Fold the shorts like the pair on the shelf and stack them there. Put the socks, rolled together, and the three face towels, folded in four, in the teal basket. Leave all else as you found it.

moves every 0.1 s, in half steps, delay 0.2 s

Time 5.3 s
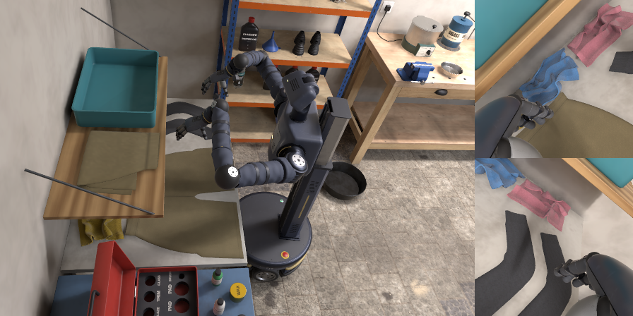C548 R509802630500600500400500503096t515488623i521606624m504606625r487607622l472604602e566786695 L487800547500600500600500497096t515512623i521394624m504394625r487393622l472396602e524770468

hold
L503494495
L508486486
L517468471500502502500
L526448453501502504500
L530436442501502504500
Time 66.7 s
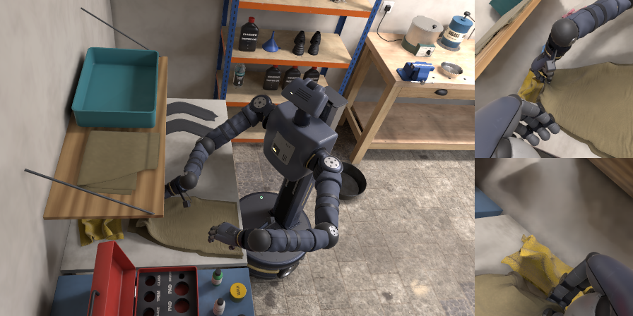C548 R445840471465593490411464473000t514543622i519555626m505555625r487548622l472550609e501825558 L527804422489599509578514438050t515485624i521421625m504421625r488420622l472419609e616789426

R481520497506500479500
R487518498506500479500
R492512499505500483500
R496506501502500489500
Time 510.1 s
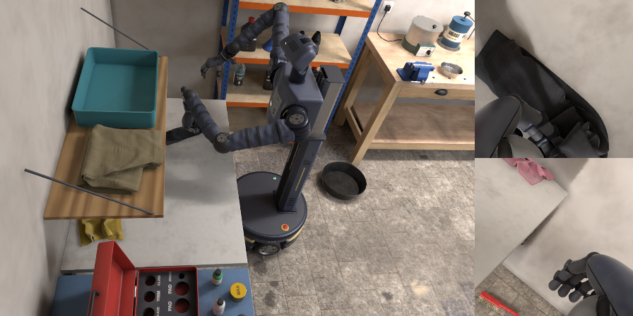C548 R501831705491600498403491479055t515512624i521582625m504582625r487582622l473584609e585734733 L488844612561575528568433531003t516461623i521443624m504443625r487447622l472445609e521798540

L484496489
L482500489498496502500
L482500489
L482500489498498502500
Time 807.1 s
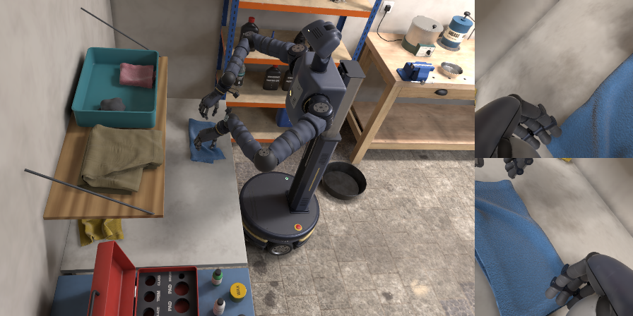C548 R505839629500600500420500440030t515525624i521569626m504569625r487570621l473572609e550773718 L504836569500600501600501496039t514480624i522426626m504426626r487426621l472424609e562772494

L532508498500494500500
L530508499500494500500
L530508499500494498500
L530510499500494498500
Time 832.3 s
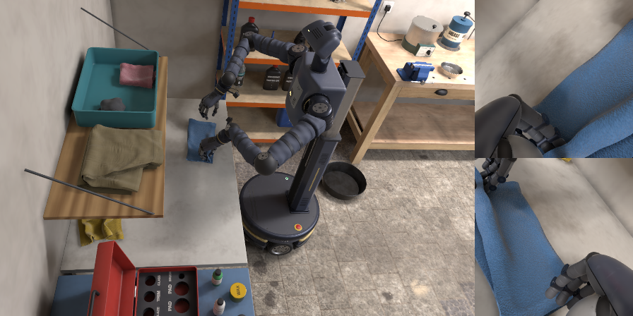C548 R505839629500600500420500440030t515525624i521569626m504569625r487570621l473572609e550773718 L506848567500600500600500496006t515466624i521445626m504445626r487445622l472438610e563777495

Lt500495499i499504499m500503499r501506500l501508500
Lt501487496i499508497m500505497l500508500
Lt502479493i498512496m500507496
Lt502475492i499514495m501508496
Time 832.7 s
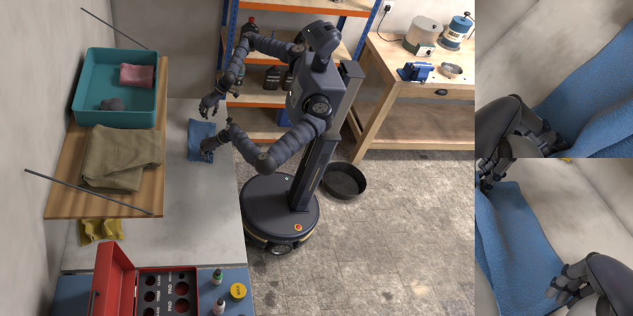C548 R505839629500600500420500440030t515525624i521569626m504569625r487570621l473572609e550773718 L506848567500600500600500496004t515467626i521448626m504448627r487452622l472446610e563777495

Lt502476492
hold
hold
hold
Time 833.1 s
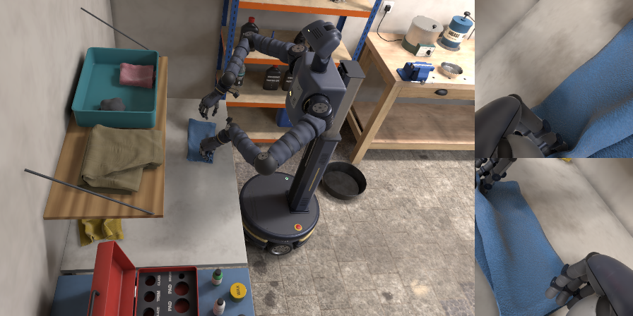C548 R505839629500600500420500440030t515525624i521569626m504569625r487570621l473572609e550773718 L506848567500600500600500496003t515466626i523449626m505448627r488453622l472451610e563777495

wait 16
L500496500
L498492498499500496500
L496486499498500490500
L496480499498502486500
L496480501499502484500
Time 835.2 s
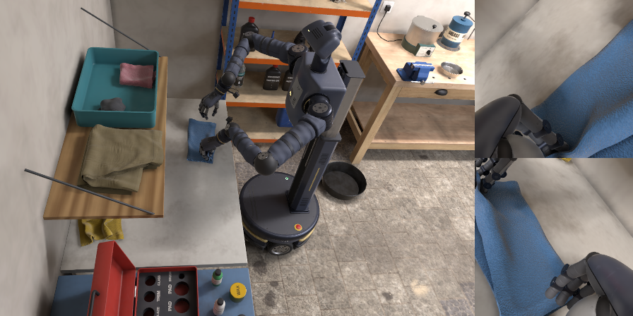C548 R505839629500600500420500440030t515525624i521569626m504569625r487570621l473572609e550773718 L505847567503600500600497497003t515466626i523449626m505448627r488453622l472451610e562775495

L494480501499500484500
L496482501499500484500
L496484501499500484500
L498488500501500482500m500508496
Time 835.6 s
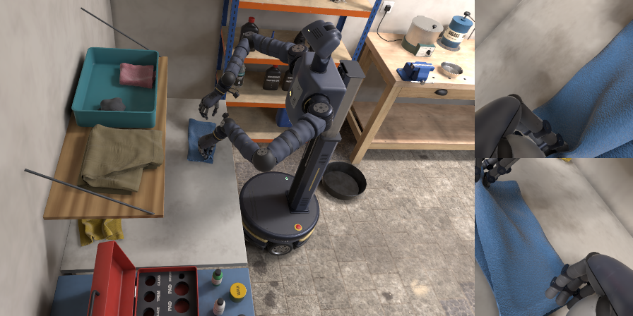C548 R505839629500600500420500440030t515525624i521569626m504569625r487570621l473572609e550773718 L505843567514599499599486496003t515466626i523449626m505448627r488453622l472451610e559771497

L498488500500500480500
L496488501498500480500
L496490501498500480500m500508496
L496492501498500480500
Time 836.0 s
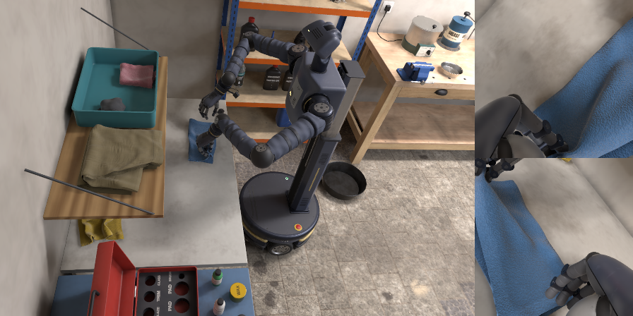C548 R505839629500600500420500440030t515525624i521569626m504569625r487570621l473572609e550773718 L505840567529596499596471496003t515467626i523449626m504448626r488453622l472451610e557769499

L498492498498500480500e485486517
L498494498498500480500
L498496500498500478500
L496498501500500478500
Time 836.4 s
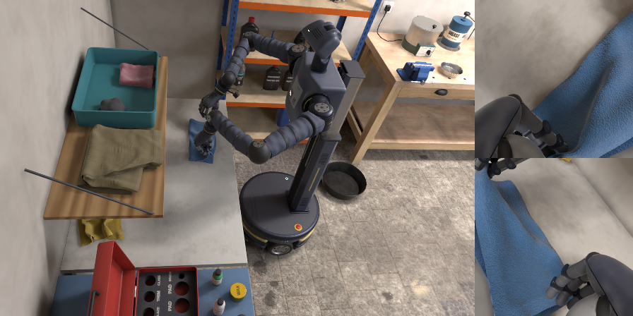C548 R505839629500600500420500440030t515525624i521569626m504569625r487570621l473572609e550773718 L505838567542591498591458496002t515467626i523450626m504449626r488453622l472451610e553767503

L496498501500500478500
L498500500499500484500
L500500500498500490500
hold
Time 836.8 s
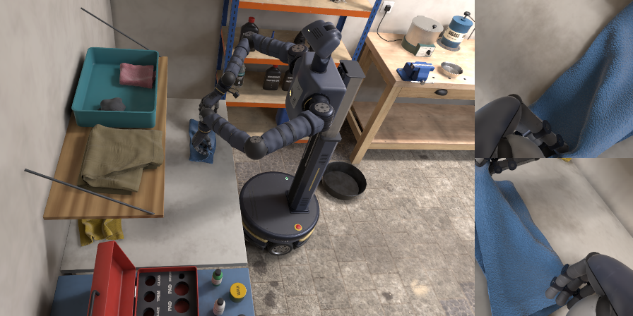C548 R505839629500600500420500440030t515525624i521569626m504569625r487570621l473572609e550773718 L504838567556583498583444497002t515467626i523450626m504449626r488453622l472451610e550768508

L500498500500500498500
hold
L500500500
hold
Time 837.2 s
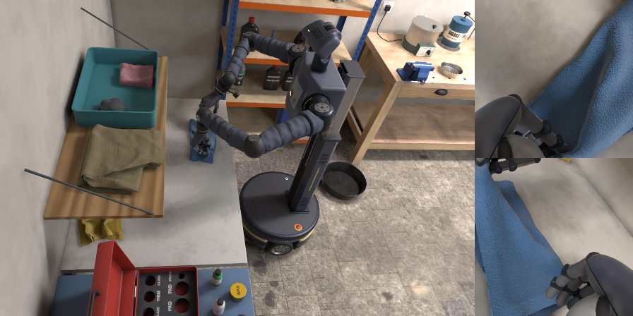C548 R505839629500600500420500440030t515525624i521569626m504569625r487570621l473572609e550773718 L505838567558581497581441497002t515467626i523450626m504449626r488453622l472451610e550768509

hold
hold
L502502498
hold
L500500500
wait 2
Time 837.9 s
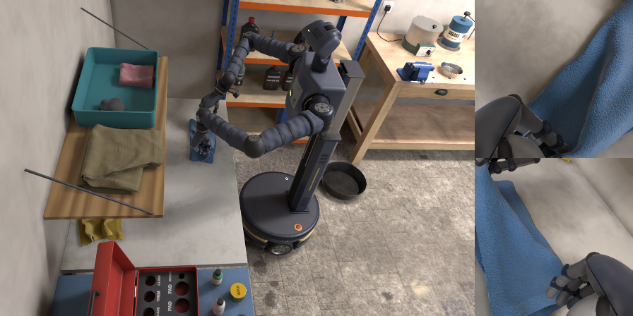C548 R505839629500600500420500440030t515525624i521569626m504569625r487570621l473572609e550773718 L505838567558581497581441497002t515467626i523450626m504449626r488453622l472451610e550768508

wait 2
L500502500
L498504500
L494506503
L491508504502500500500
L491510506
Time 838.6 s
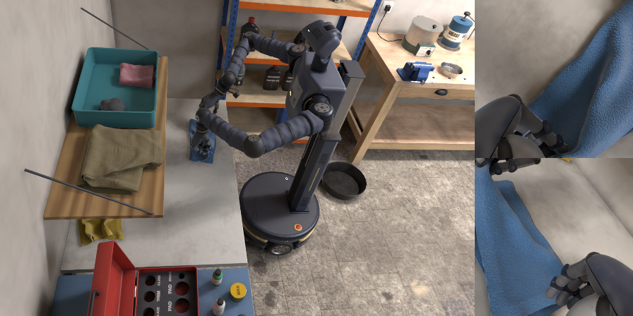C548 R505839629500600500420500440030t515525624i521569626m504569625r487570621l473572609e550773718 L504839567558581497581441497002t515467626i523450626m504449626r488453622l472451610e550768509

L491510506
L492508503
L496504503
hold
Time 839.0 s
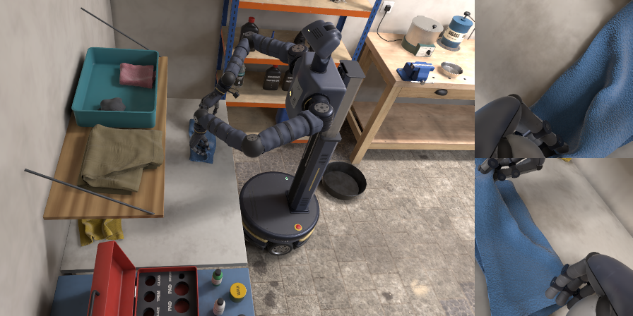C548 R505839629500600500420500440030t515525624i521569626m504569625r487570621l473572609e550773718 L502841568559581498581441496002t515467626i523450626m504449626r488453622l472451610e549770511

L500500500
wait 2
Lt502478492i498509496m501505497r499498500l500498500
Lt501491496i499497500m500495499r499492500l499491501
Lt500505498i499484501m500484500r500482500l499480500
Lt500510498i499478500m500480500r500481500l500478500
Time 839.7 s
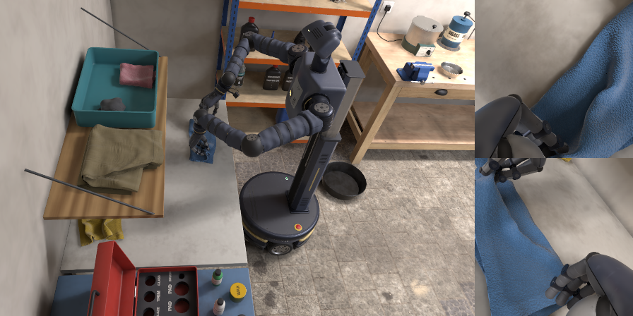C548 R505839629500600500420500440030t515525624i521569626m504569625r487570621l473572609e550773718 L502841568559581498581441496003t515468626i522450625m504448626r487451622l472448610e549770511

Lt500513499i499479498m500485499r501487500l501485499
Lt500509500i499489498m500492499r500490500l501493499
Lt500503501i500497500m500498500l501498499
hold
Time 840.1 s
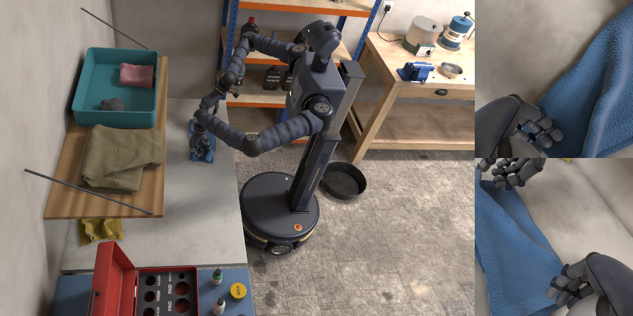C548 R505839629500600500420500440030t515525624i521569626m504569625r487570621l473572609e550773718 L502841568559581498581441496034t515478624i521428625m504429625r488432622l472427609e549770511

Lt500499500
hold
hold
hold
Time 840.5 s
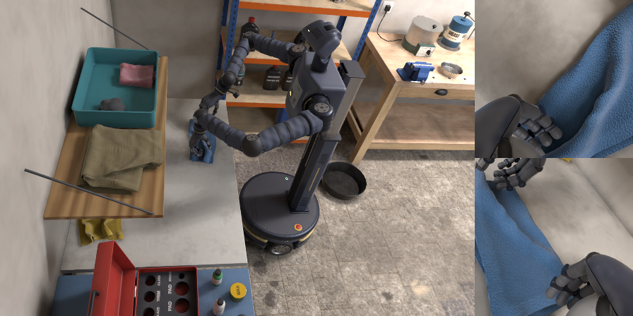C548 R505839629500600500420500440030t515525624i521569626m504569625r487570621l473572609e550773718 L502841568559581498581441496034t515478624i521429626m504429625r487428622l472427609e549770511

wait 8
L500496500501500504500
L500492500499500508500
L502486498501500514500
L506484497502500522500
L505482495501500526500
L505482493500500524500
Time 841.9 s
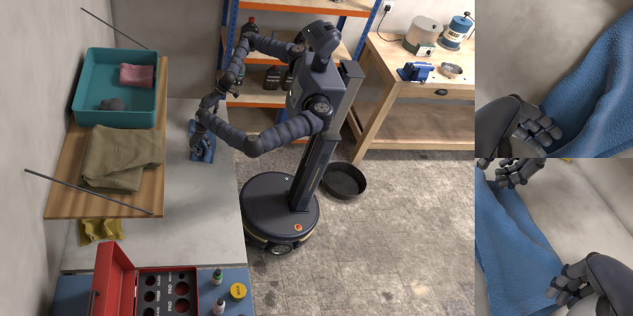C548 R505839629500600500420500440030t515525624i521569626m504569625r487570621l473572609e550773718 L502839568552585498585448496034t515478624i521429626m504429625r487428622l472427609e551768507

L505484493500500524500e519486470
L509486492500500524500e523488467
L512488490500498524500e525492467
L514488487502498524500
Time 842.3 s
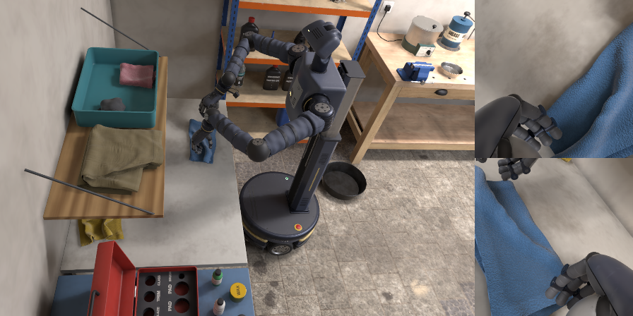C548 R505839629500600500420500440030t515525624i521569626m504569625r487570621l473572609e550773718 L502836567535594498594465496034t515478624i521429625m504429625r487428622l472427609e555766500

L518488485502500524500
L521490484500500524500
L523492482500498524500
L523492482500498524500
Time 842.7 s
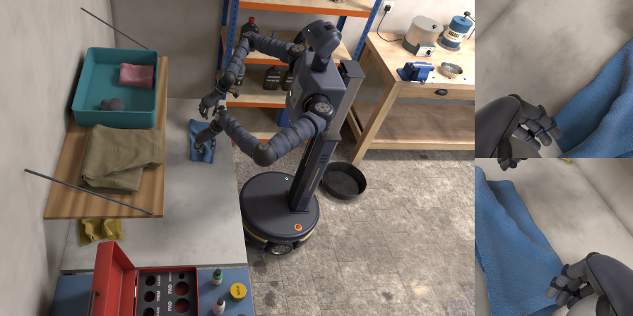C548 R505839629500600500420500440030t515525624i521569626m504569625r487570621l473572609e550773718 L505833564517599499599483496034t515478624i521429626m504429625r487428622l472427609e562766493

L520496486501500518500
L513498492502500510500
L505498495501500504500
hold
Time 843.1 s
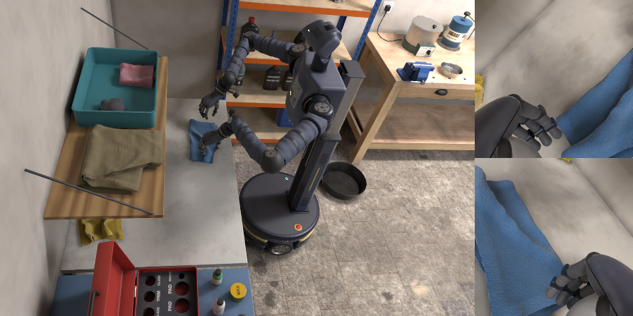C548 R505839629500600500420500440030t515525624i521569626m504569625r487570621l473572609e550773718 L509832560501600500600499497034t515478624i521429626m504429625r487428622l472427609e568767488

hold
L498500502t500504500i500496500m500496500r500496500l500495500
L496500503t500511500i500489500m500489500r500489500l500489500
L495502507
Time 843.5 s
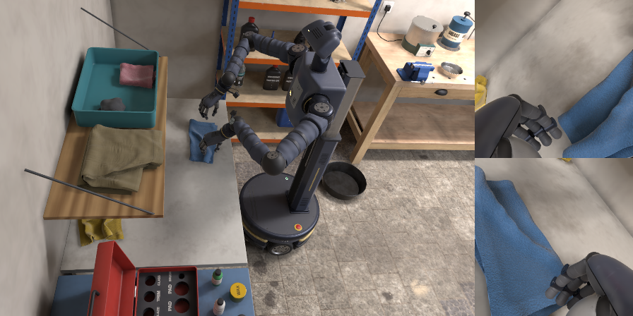C548 R505839629500600500420500440030t515525624i521569626m504569625r487570621l473572609e550773718 L509832560500600500600500497034t515478624i521429626m504429625r487428622l472426609e568767487

L494502513
L491504518l500498500
L492506522
L492508524498502500500e479504520
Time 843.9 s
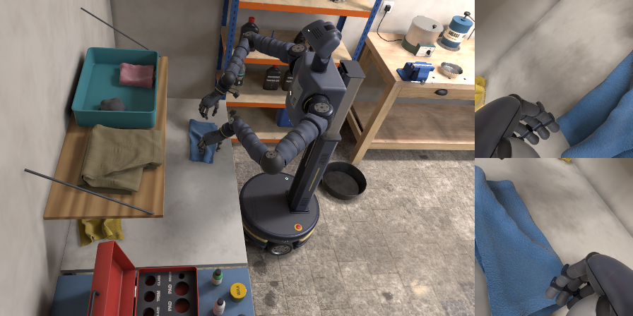C548 R505839629500600500420500440030t515525624i521569626m504569625r487570621l473572609e550773718 L508832562500600500600500497055t515488624i521418626m504418625r487418622l472416609e566768489

L492510526e479504520
L490510526500502502500e481506520
L492512526e483504517
L494512523500502500500e485508517
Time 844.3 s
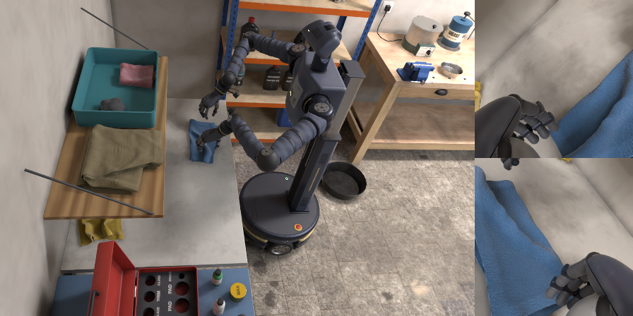C548 R505839629500600500420500440030t515525624i521569626m504569625r487570621l473572609e550773718 L506834567500600499600500496056t515489624i521418625m504418625r487417622l472415609e561769494

L495512519500502500500e488508514
L497514515500502500500
L496514511
L497514507
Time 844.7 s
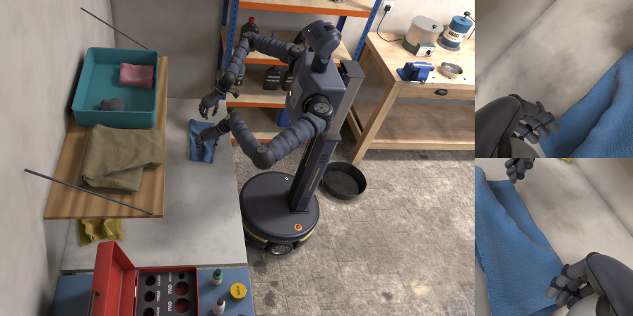C548 R505839629500600500420500440030t515525624i521569626m504569625r487570621l473572609e550773718 L504837572500600500600500495056t515489624i521418625m504418625r487417622l472415609e559770497

L499514506
L499518504
L499520504
L499522504
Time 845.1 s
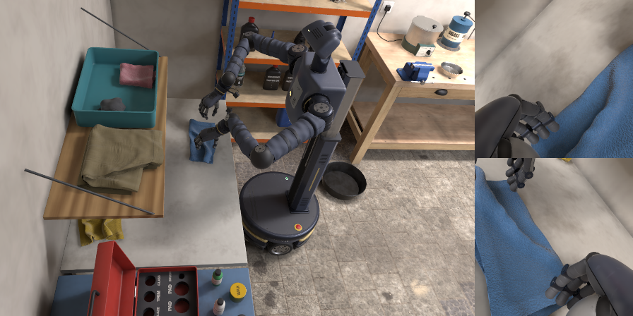C548 R505839629500600500420500440030t515525624i521569626m504569625r487570621l473572609e550773718 L504840574500600500600500495056t515489624i521418625m504418625r487417622l472415609e558773499

L499522504
L501524504
L500522502
L498516500
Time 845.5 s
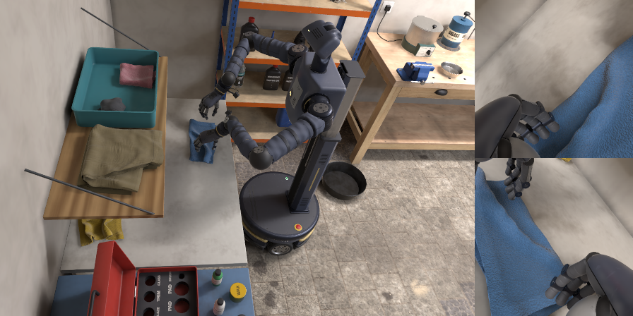C548 R505839629500600500420500440030t515525624i521569626m504569625r487570621l473572609e550773718 L504845575500600500600500495056t515489624i521418625m504418625r487417622l472415609e557776500

L500510500
L500506500
hold
hold
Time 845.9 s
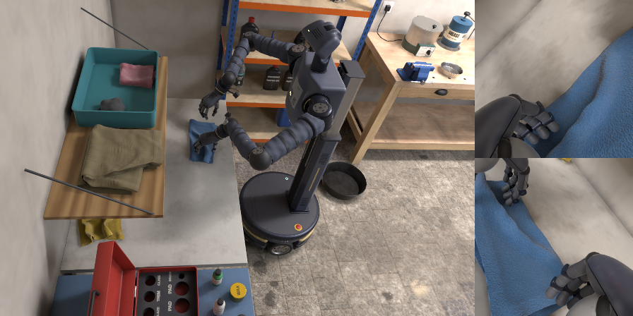C548 R505839629500600500420500440030t515525624i521569626m504569625r487570621l473572609e550773718 L503848575500600500600500495056t515489624i521418625m504418625r487417622l472415609e557777501

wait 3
L500498500
hold
L500498500
hold
hold
Lt500495500i500504500m500504500r500504500l500505500
Lt500494500i500505500m500505500r500505500l500506500
Li500505500m500505500r500505500
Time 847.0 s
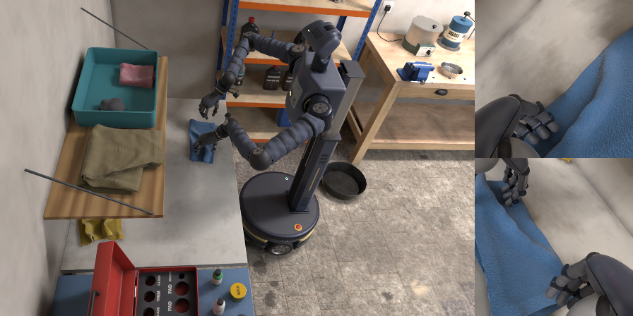C548 R505839629500600500420500440030t515525624i521569626m504569625r487570621l473572609e550773718 L503848575500600500600500495056t515489624i521418625m504418625r487417622l472415609e557777501

Lt500496500i500505500m500505500r500505500l500505500
Lt500496500i500505500m500505500r500506500l500506500
Li500505500m500505500r500506500l500506500
Lt500496500i500505500m500505500r500506500l500506500
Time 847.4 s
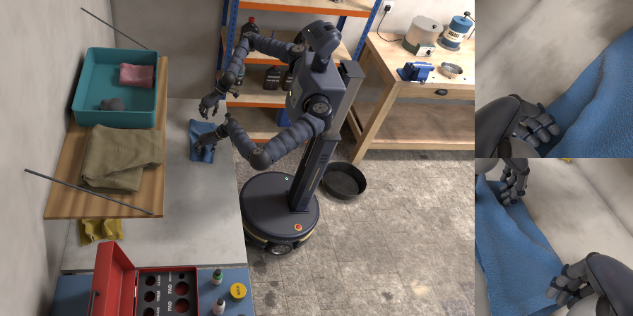C548 R505839629500600500420500440030t515525624i521569626m504569625r487570621l473572609e550773718 L503848575500600500600500495043t515482624i521424626m504424625r487424622l472423609e557777501

Lt500496500i500505500m500505500r500506500l500505500
Lt500496500i500506500m500505500r500506500l500505500
Lt500496500i500506500m500505500r500506500l500505500
Lt500496500i500506500m500505500r500506500l501505500
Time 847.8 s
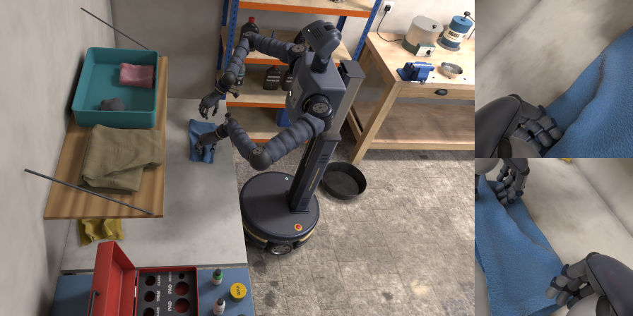C548 R505839629500600500420500440030t515525624i521569626m504569625r487570621l473572609e550773718 L503848575500600500600500495032t515478624i521430626m504430625r487431622l472430609e557777501

Lt500496500i500506500m500505500r500506500l501505500
Lt500496500i500506500m500505500r500506499l500505500
Lt500495500i500506500m500506500r500506499l500505500
Lt500495500i500506500m500506500r500506500l500505500
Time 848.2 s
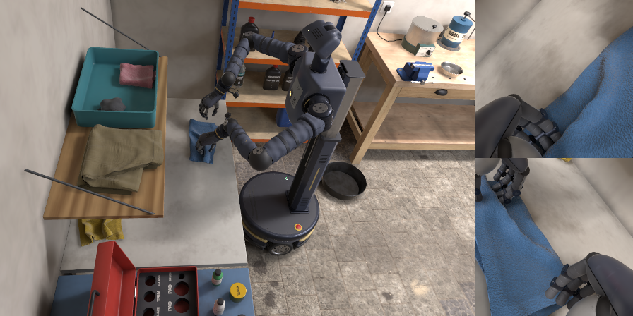C548 R505839629500600500420500440030t515525624i521569626m504569625r487570621l473572609e550773718 L503848575500600500600500495021t515474624i521438626m504436626r487439622l473436609e557777501

Lt500495500i500506500m500506500l500505500
Lt500495500i500506500m500506500r500505500l500505500
Lt500495500i500507500m500506500r500506500l500505500
Lt500494500i500507499m500506500r500506500l500505500
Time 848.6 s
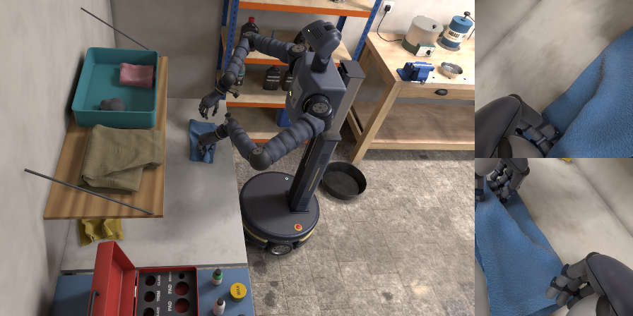C548 R505839629500600500420500440030t515525624i521569626m504569625r487570621l473572609e550773718 L503848575500600500600500495009t515468624i521445626m504444626r487445622l472442609e557777501

Lt500493499i500507498m500506499r500505500l500505500
Lt500495499i499504499m500504499l500505500
Lt500488497i499509497m501504498
Lt501480493i498513495m501505497
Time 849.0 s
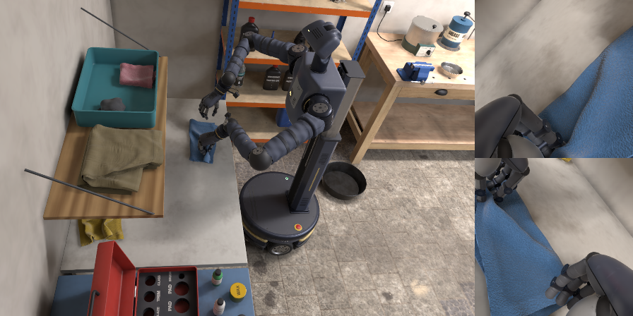C548 R505839629500600500420500440030t515525624i521569626m504569625r487570621l473572609e550773718 L503848575500600500600500495004t515468626i522448626m503449626r487452622l472448609e557777501

Lt502474491i498515494m501507496
hold
hold
hold
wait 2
